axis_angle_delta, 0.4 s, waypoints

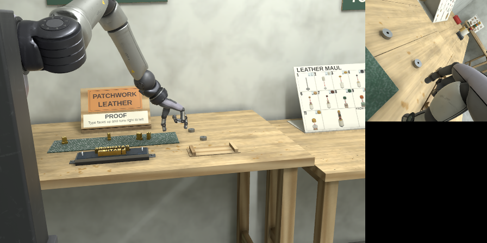R 453 -442 65, 1 -1 -100, 12 -99 1, 42, tips 13 2 104, 13 77 105, 6 37 62, -9 34 55. Base. Camera -750 -312 435, 95 -12 -28, -14 -99 -3

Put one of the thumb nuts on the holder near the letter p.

position: 3.8 -10.7 -1.2; rotation: 0.05 0.04 -1.00 16.4; gripper: 4.2; thumb: 0.0 0.0 0.0; index: 0.0 0.0 0.0; middle: 0.0 0.0 0.0; ring: 0.0 0.0 0.0
